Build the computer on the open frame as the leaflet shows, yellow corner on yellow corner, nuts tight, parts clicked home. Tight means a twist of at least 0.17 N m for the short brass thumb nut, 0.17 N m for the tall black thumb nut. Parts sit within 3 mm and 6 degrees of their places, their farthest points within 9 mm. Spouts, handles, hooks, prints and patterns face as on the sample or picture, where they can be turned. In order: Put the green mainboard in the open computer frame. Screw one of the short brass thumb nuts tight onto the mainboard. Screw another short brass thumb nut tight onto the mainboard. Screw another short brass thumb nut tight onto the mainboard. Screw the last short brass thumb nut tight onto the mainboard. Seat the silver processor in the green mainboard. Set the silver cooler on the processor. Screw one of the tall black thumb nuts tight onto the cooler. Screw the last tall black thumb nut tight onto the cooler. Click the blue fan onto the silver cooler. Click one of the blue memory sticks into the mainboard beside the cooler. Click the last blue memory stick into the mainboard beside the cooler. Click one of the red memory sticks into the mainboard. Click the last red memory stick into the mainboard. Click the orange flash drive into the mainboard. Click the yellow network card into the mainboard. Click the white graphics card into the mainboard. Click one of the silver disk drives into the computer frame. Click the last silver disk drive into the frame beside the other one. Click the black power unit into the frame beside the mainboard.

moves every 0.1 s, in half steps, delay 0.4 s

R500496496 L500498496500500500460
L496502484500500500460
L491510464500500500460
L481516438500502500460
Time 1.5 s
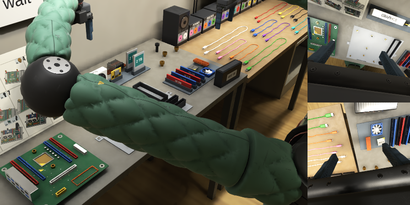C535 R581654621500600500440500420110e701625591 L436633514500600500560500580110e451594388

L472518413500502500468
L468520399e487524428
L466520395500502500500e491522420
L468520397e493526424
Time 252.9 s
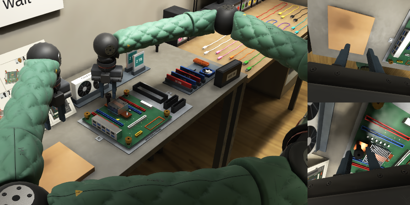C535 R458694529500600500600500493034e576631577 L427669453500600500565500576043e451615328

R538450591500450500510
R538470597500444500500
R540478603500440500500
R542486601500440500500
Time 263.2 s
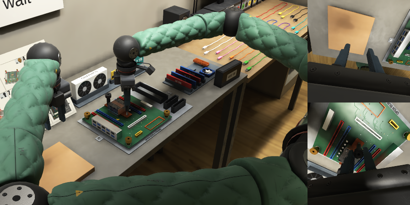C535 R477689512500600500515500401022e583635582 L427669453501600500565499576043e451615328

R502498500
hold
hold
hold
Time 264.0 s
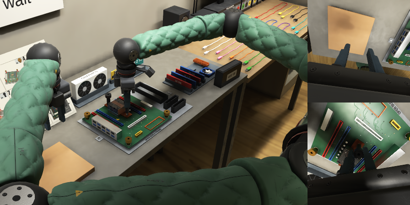C535 R477691512500600500515500401022e583636582 L427669453501600500565499576043e451615328

R508498502
R506500502
R504500502
R500500502
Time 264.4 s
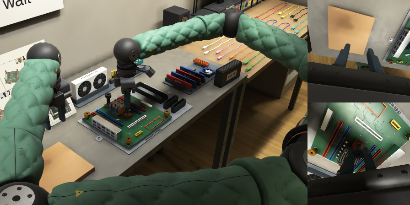C535 R477691512500600500515500401022e583636582 L427669453500600500565500576043e451615328

R500500500
R500500498
R502498496
R506498496
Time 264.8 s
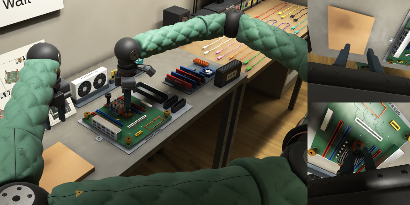C535 R478691512499600499516499401022e584636583 L427669453500600500565499576043e451615328

hold
R508498500
hold
R506498500
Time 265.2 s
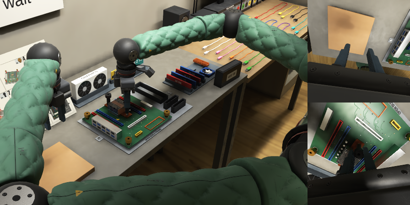C535 R477691512500600500515500401022e583636582 L427669453501600500565500576043e451615328

R504498500
R504502500
R504504500
R504504500
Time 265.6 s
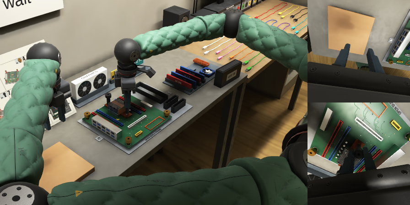C535 R477691512499600500515500401022e584636582 L427669453501600500565499576043e451615328

hold
hold
hold
R504496500500528500500
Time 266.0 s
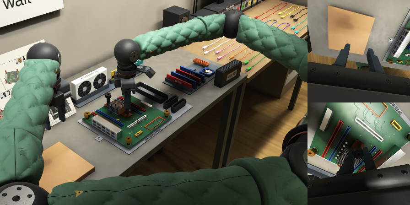C535 R477692512499600500515500401022e584637582 L427669453500600500565499576043e451615328

R504496500500560498500
R504496500500584498500
R504496500500598500500
R504496500500604500500
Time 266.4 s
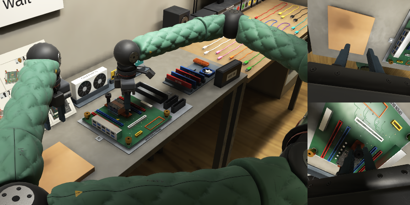C535 R477693512500600500515500401022e583637582 L427669453501600500565499576043e451615328

R504496500500604498500e490506494
R504496500500604498500
R506496500500606500500
R506496500500606500500e492504496
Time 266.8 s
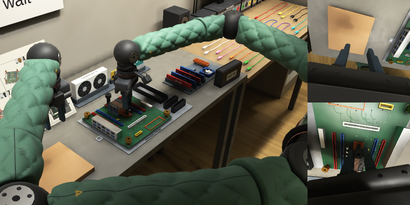C535 R477693512500600500458500409022e583638582 L427669453501600500565499576043e451615328

R504496500500604498500
R504496500498606498500
R506496500498604500500
R506496500500606498500
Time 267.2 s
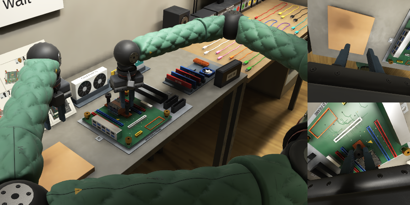C535 R477693512499600500406499467022e583638582 L427669453501600500565499576043e451614328

R506496500500608498500
R506496500500606498500
R506496500498606498500e490506494
R506496500498604498500
